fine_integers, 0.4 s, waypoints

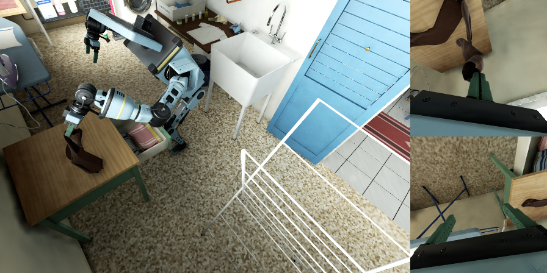R 406 -316 962, 41 0 -91, 0 100 0, 110. L 719 317 1048, 64 1 -77, 45 81 38, 2. Base. Camera 645 1052 1806, -43 -40 -81, -77 62 10
40637,-31576,96182,2,27150,45,11000,71866,31651,104795,7683,23505,2871,232,0,0,0

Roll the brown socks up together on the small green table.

40605,-31602,96190,1,27151,45,11000,72405,29841,103338,7332,23537,2780,313,-6,-62,0
